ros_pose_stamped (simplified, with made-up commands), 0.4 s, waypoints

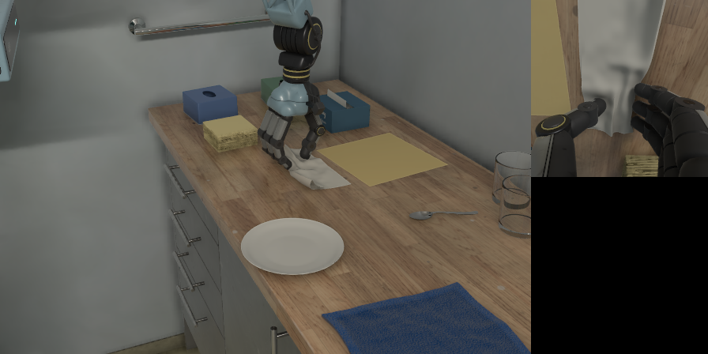R 727 76 26, -5 0 -100, -98 -20 5, 41, tips 0 -33 176, 30 31 178, 0 31 178, -30 31 178. Camera 293 -1194 638, 25 86 -45, 96 -29 -2
pose: {position: {x: 0.7268, y: 0.0759, z: 0.0262}, orientation: {x: 0.773, y: -0.634, z: -0.017, w: 0.016}}
gripper: {position: 0.0412}
thumb: {thumb_x: 0.0000, thumb_y: -0.0335, thumb_z: 0.1756}
index: {index_x: 0.0303, index_y: 0.0309, index_z: 0.1780}
middle: {middle_x: 0.0000, middle_y: 0.0310, middle_z: 0.1781}
ring: {ring_x: -0.0303, ring_y: 0.0312, ring_z: 0.1777}

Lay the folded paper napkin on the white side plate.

pose: {position: {x: 0.7178, y: 0.0744, z: 0.0709}, orientation: {x: 0.773, y: -0.634, z: -0.017, w: 0.016}}
gripper: {position: 0.0458}
thumb: {thumb_x: 0.0000, thumb_y: -0.0355, thumb_z: 0.1756}
index: {index_x: 0.0303, index_y: 0.0330, index_z: 0.1779}
middle: {middle_x: 0.0000, middle_y: 0.0339, middle_z: 0.1780}
ring: {ring_x: -0.0303, ring_y: 0.0331, ring_z: 0.1777}
